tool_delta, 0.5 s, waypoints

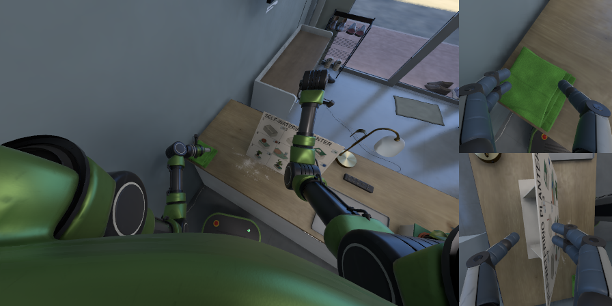R 372 585 481, 14 96 -25, -54 -14 -83, 52, tips 0 -35 145, 12 34 147, -12 34 147. L -177 808 461, -1 82 57, 100 6 -8, 76, tips 0 46 146, 12 -48 147, -12 -47 147. Base. Head 11 62. Camera 885, 0 88 47, 100 0 0

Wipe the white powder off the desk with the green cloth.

R494503508500500499493t500505500i500495500m500495500 L497497502502500500510t500506499i500497499m500496499 B500500500
